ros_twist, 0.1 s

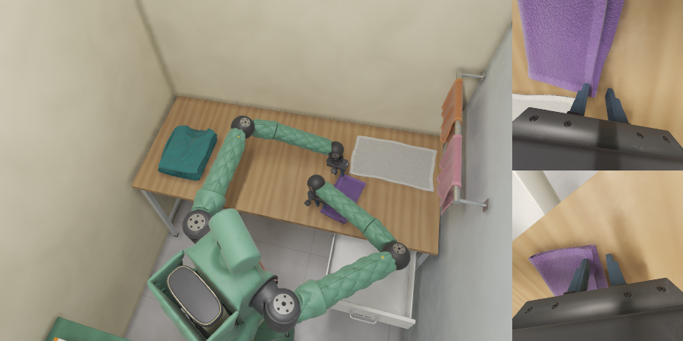R 667 49 855, 5 -18 -98, -25 95 -19, 30. L 887 109 854, 5 -19 -98, -25 95 -20, 31. Base. Camera -103 -501 2698, 31 44 -84, 72 -69 -10

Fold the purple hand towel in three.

right_twist: {linear: {x: -0.007, y: 0.016, z: 0.080}, angular: {x: 0.12, y: 0.06, z: 0.00}}
right_gripper: {position: 0.034}
left_twist: {linear: {x: -0.004, y: 0.018, z: 0.069}, angular: {x: 0.14, y: 0.04, z: 0.00}}
left_gripper: {position: 0.034}
cmd_vel: {linear: {x: 0.000, y: 0.000}, angular: {z: 0.00}}
